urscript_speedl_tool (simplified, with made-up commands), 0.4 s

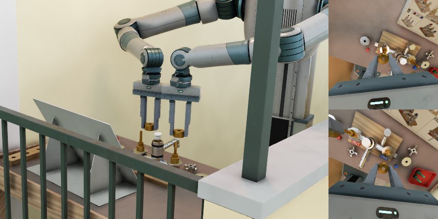R -31 556 1788, 0 100 0, -93 0 37, 38. L 74 530 1643, 0 100 0, -98 0 17, 39. Base. Camera 701, 1 26 96, 100 -4 0

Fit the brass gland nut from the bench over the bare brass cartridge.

right: speedl(in_tool([0.082, 0.027, -0.008, -0.01, 0.00, -0.37]), a=5)
right: rq_move(204)
left: speedl(in_tool([0.007, 0.014, 0.025, 0.01, 0.01, -0.48]), a=5)
left: rq_move(203)
set_base([0.000, 0.000, 0.000])
